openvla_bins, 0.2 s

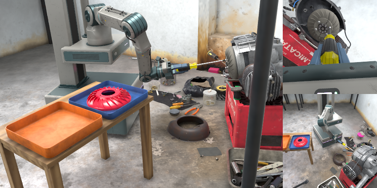R 238 -142 1618, 96 -16 -21, -26 -48 -84, 31. Base. Camera 952, -6 -91 -42

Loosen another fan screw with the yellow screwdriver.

125 129 129 127 128 128 49 128 128 128
